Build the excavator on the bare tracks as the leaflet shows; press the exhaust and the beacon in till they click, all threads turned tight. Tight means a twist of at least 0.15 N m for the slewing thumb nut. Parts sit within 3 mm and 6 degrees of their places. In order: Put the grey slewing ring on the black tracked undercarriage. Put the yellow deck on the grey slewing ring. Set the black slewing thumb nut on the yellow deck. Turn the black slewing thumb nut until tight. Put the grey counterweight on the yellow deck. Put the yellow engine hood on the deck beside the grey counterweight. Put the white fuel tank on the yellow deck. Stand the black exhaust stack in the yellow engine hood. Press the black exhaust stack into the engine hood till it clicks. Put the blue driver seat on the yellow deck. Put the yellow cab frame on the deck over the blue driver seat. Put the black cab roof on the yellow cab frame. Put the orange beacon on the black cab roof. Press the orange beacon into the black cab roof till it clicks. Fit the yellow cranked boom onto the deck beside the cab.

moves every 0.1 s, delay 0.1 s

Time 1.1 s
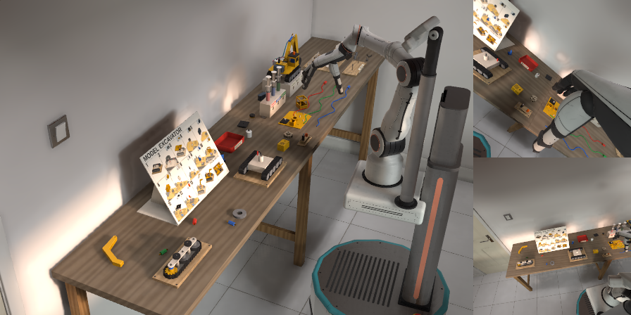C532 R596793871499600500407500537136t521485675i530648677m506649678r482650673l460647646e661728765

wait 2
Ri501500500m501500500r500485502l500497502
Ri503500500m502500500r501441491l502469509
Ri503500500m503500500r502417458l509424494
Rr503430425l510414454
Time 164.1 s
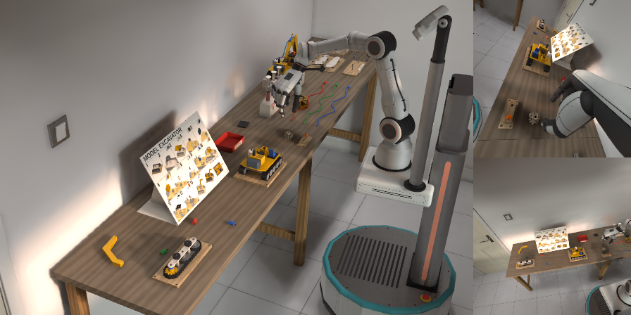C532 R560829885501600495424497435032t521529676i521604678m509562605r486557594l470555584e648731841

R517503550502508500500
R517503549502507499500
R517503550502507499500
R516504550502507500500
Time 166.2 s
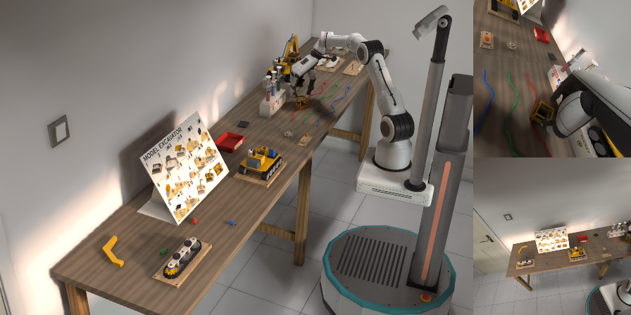C532 R583842958500600500407500464032t521529676i521604678m509562605r486557594l470555584e647755880

R502511498
R502511499
R501508499
hold
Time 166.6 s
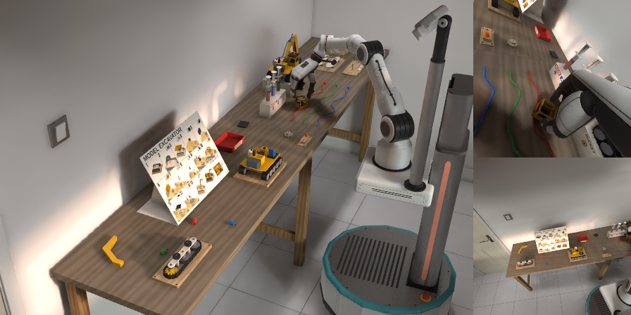C532 R584847958500600500407500464032t521529676i521604678m509562605r486557594l470555584e647756880

hold
hold
hold
R500499498
R499498497
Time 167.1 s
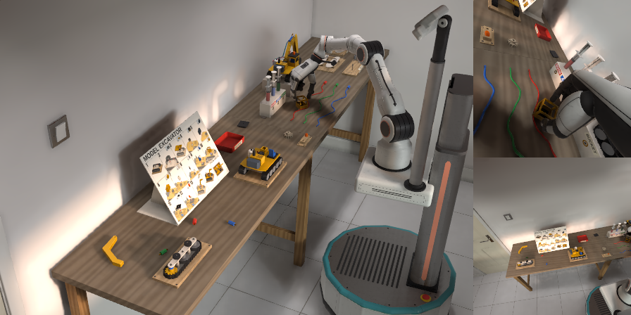C532 R584847958500600500407500464032t521529676i521604678m509562605r486557594l470555584e647756881

hold
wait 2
Rt500502500i500495499
Rt500504500i500493499
Ri500494500
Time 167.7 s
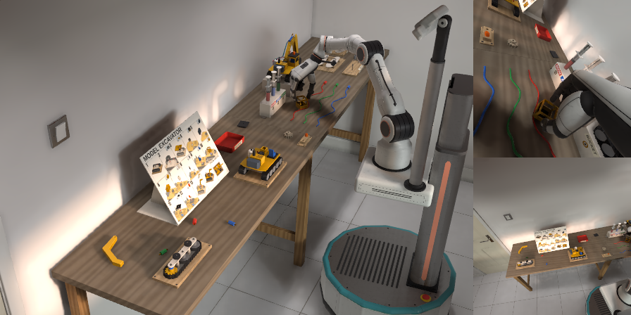C532 R584847958500600500407500464032t521529676i521604678m509562605r486557594l470555584e647756880

Rt500504500i500496500
Rt500503500i500496500
Rt500503500i500495500
Rt500504500
Rt500502499i500498499
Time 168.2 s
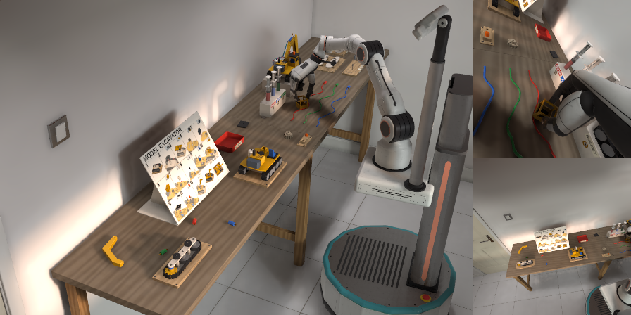C532 R584847958500600500407500464022t522535677i522595678m509562605r486557594l470555584e647756880

Rt500507499i501494498m500500497r500501497l500500498
Rt500511498i501489497m500499495r500500496l501500496
Rt500512498m500500495r500500496
Rt501512497i501488497m500500495r500500496l501501496
Rm500500495r500500496l501501496
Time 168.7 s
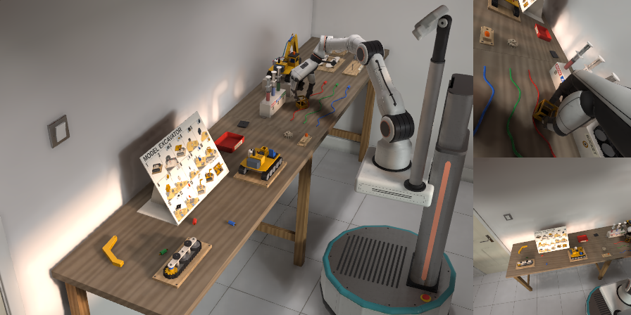C532 R584847958500600500407500464020t521536676i522594678m509561601r486557590l470556581e647756880

Rm500500496r500501496
Rm500500496r500501496l500501497
R501497499m500500496r500501496l500501497
R500488496
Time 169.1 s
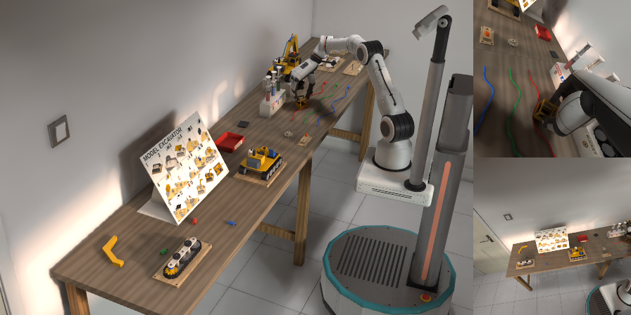C532 R584847958500600500407500464020t521536676i521594678m509562595r486558585l470557577e647756880

R498479490500501500500m500501496r499501497l500501497
R493475476500503500500
R489478462500505500500
R486482451500507500500m500502499r500502498l500501499
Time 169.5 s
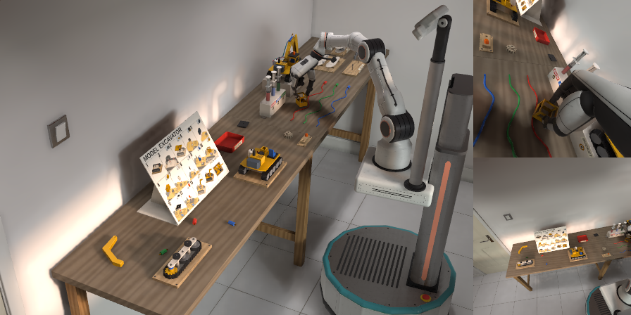C532 R582840953500600500406500466021t521536676i521594678m509562590r486559581l469558573e648750875

R486486448500507500500
R485488447500507500500
R485489447500508501500
R485489447500508501500
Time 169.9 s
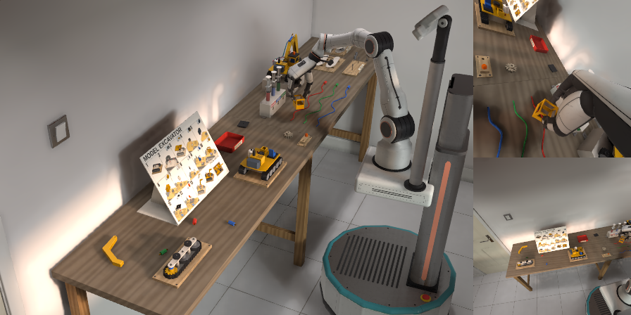C532 R576834935500600500403500475022t521536676i521594678m509564589r486560579l469559572e650736856

R486489449500508500500
R485489448499509500500
R484490447499509501500
R485490449500509501500
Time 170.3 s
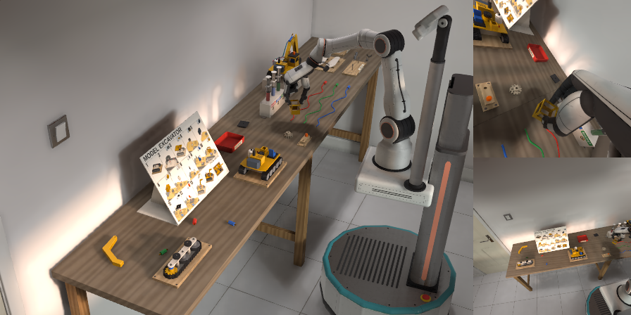C532 R569830912500600501401500488022t521536676i521594678m509564589r486560579l469559572e656728837

R485489448500509501500
R485489449500509501500
R485489449499509501500
R485489449499509501500
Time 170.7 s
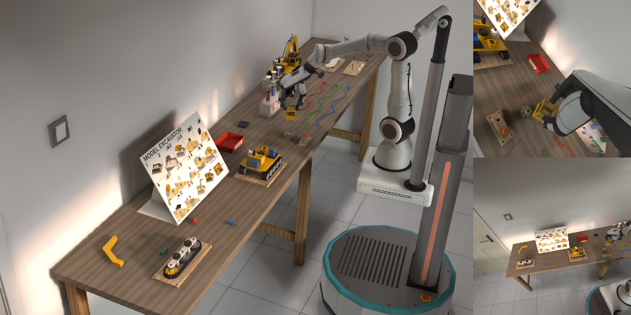C532 R562825887500600501400500504022t521536676i521594678m509564589r486560579l469559572e665725822

R485489449499509501500
R485490450499509501500
R484490451499509501500
R485490451499508501500
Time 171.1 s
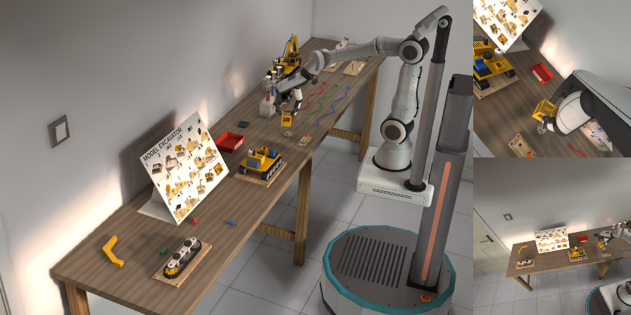C532 R555821864500600501402500518022t521536676i521594678m509564589r486560579l469559572e675725815

R485489451499508501500
R485489451499508500500
R484489449499508500500
R484490448499508501500
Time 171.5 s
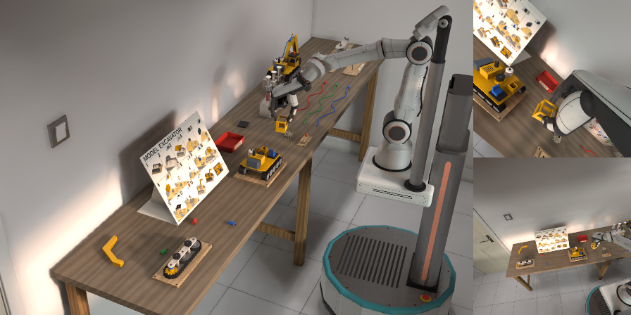C532 R548817842500600501405500530022t521536676i521594678m509564589r486560579l469559572e679725815

R484491449498508501500
R484494450498507500500
R485499453499506500500
R489508464499505500500
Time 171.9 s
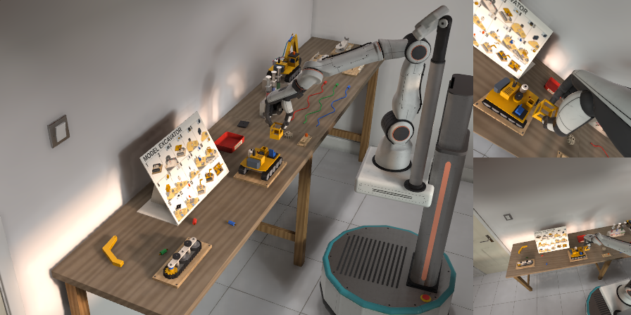C532 R541813820499600500409499541022t521536676i521594678m509564589r486560579l469559572e675725817

R494515478499503500500
R498512491
R500504498
R501500501499500501500
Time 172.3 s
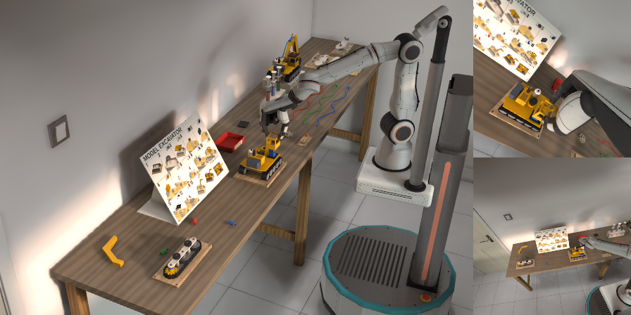C532 R537818809500600501411500546022t522536676i521594678m509564589r486560579l469559572e668725817

hold
hold
hold
hold
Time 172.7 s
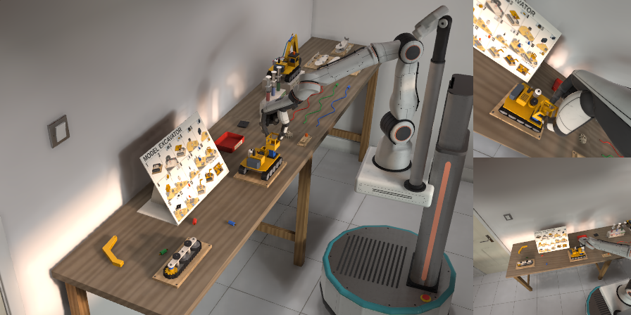C532 R537818809499600500411499546022t522536676i521594678m509564589r486560579l469559572e668725817

hold
R502500503
hold
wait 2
R500500501500500499500
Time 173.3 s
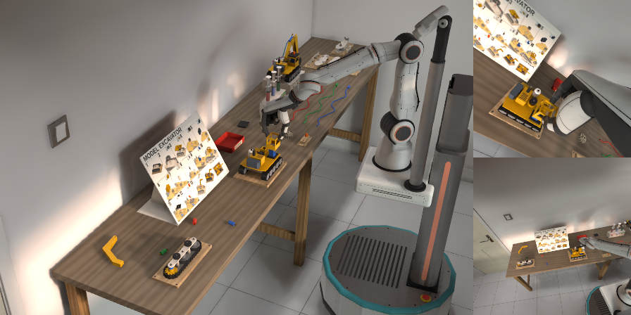C532 R538818809499600500411499546022t522536676i521594678m509564589r486560579l469559572e668725817

R500502502
R501506502
R501510501
R501512500
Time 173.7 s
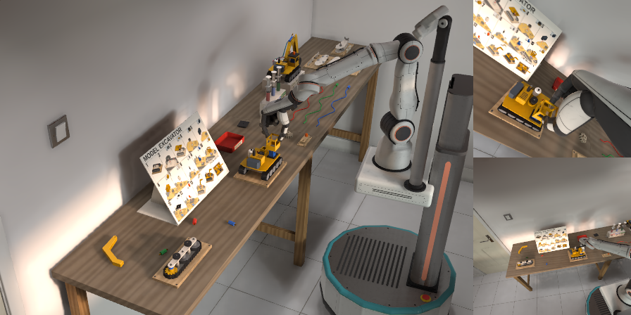C532 R538820810500600500411500546022t522536676i521594678m509564589r486560579l469559572e667725817

R501513500
R501513501
R501513501
R501513501
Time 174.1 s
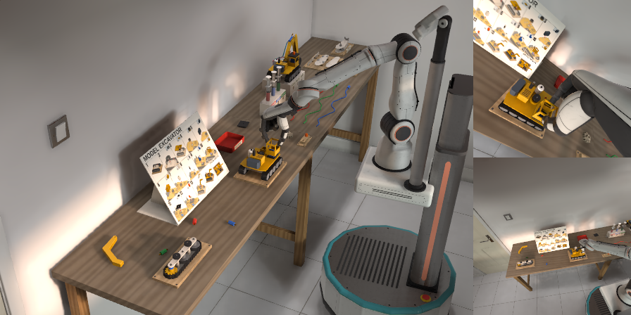C532 R537826809500600500411500546022t522536676i521594678m509564589r486560579l469559572e665725816

R501511500499500500500
R501506500
hold
hold
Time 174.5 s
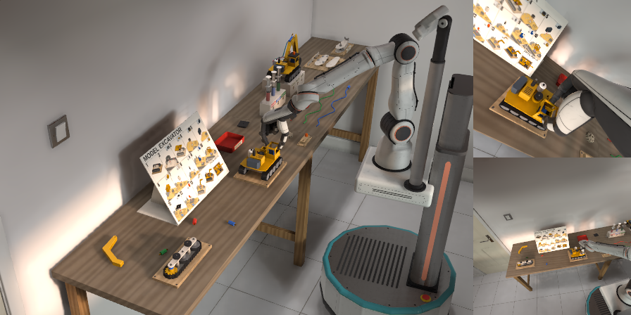C532 R537830809500600499411501546021t522537676i521595678m509564589r486560579l469559572e664725816

Rt500506499i501494499
R501500501t500499500i500499500
Ri500501500
Rt500498500i500501500
Rt500498500i500502500
Rt500497500i500502500
Rt500494500i500508500m500498506r500500504l501498504
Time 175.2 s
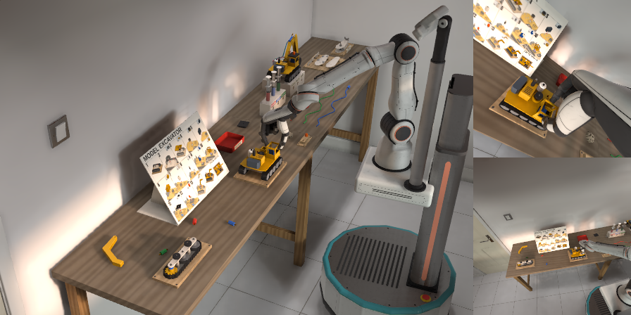C532 R537830810500600499411501546025t521534676i521597678m509564589r486560579l469559572e664725816

Rm500497510r500498505l500498504
Rm500497511r500498510l501497508
Rt500498501m499500509l500499505
Rm499501506l500500504
